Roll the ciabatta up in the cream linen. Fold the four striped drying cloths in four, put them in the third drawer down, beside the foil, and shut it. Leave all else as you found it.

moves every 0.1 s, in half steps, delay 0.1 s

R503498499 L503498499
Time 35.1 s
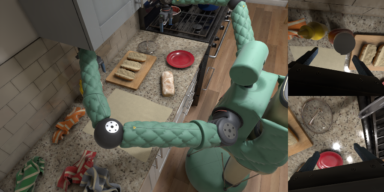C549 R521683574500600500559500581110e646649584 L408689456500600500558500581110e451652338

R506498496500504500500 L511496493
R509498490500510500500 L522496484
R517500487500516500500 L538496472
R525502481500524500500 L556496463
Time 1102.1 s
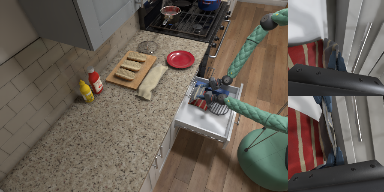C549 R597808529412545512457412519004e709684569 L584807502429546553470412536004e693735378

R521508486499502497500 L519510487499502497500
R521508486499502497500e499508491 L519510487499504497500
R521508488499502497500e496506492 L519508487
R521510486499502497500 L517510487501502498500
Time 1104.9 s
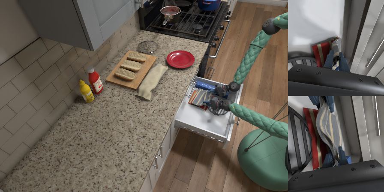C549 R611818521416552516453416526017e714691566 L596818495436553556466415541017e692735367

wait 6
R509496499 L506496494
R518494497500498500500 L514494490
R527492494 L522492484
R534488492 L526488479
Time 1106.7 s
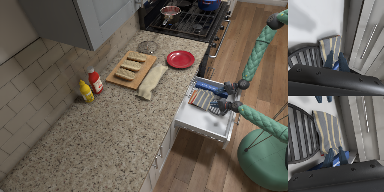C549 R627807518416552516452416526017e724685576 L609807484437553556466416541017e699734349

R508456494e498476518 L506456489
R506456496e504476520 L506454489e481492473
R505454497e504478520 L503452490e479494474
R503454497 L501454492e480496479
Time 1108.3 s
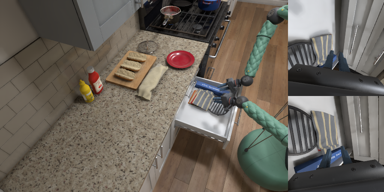C549 R629802518423560523444420523030e721680578 L609792482437553556466416541017e695731339

R502552501506512487500e476528465
R500552500501514490500e481532462
R498548499499516491500e484532463
R494544498496516492500e484530465
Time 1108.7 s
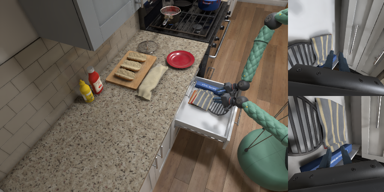C549 R629814518432566532440425527030e717687571 L609792482437553556466416541017e695732339

R498534499497512495500e488522473
R497520497499506497500
R498510499499504497500
hold
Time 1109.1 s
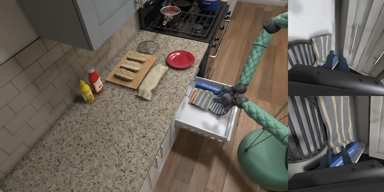C549 R628820518436568535440427532030e715690567 L609792482437553556466416541017e695732339

hold
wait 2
R501500498
R500502500
R500504500
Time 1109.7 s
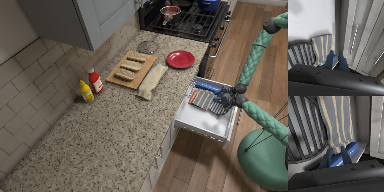C549 R628821518436568535440427533030e715691567 L609792482437553556466416541017e695732339

R498506499
R498508499
R501506498501500503500
R503504499
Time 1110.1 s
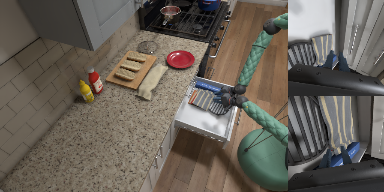C549 R628823519436568535440427532030e715692565 L609792482437553556466416541017e695732339

R500500500
hold
hold
hold
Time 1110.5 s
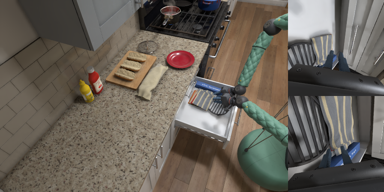C549 R628823519435568535441426532030e715692565 L609792482437553556466416541017e695732339

R502498501
R500500500
R500502500
R499502502
R499504504
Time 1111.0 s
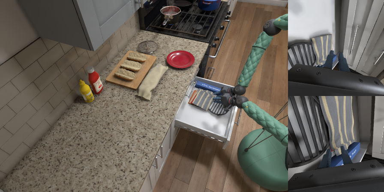C549 R627824519435568535441426532030e716693564 L609792482437553556466416541017e695732339

R497504501
R497504501499500497500
R497504503
R497504503
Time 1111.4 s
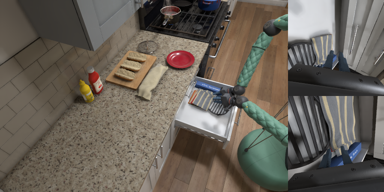C549 R627826520436569535440427533030e715693564 L609792482437553556466416541017e695732339

R497506501
R497504501
R497504501
R503498499
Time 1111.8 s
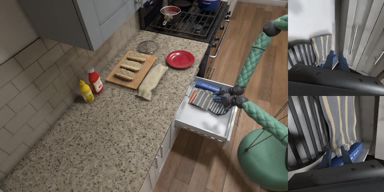C549 R626827520436569535440427533030e715694563 L609792482437553556466416541017e695732339

hold
hold
hold
hold
hold
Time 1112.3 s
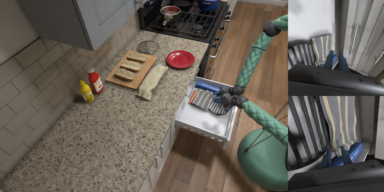C549 R626827520436569535440427533030e715694563 L609792482437553556466416541017e695732339

R503496503
R504496506
R502496507
R500498506
hold
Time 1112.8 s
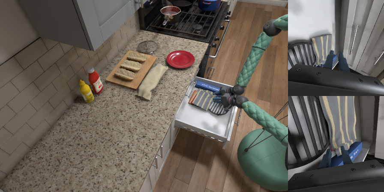C549 R627827522436569535440427533030e716693564 L609792482437553556466416541017e695732339

hold
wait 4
R500500500502502501500
R500504500
R498504499
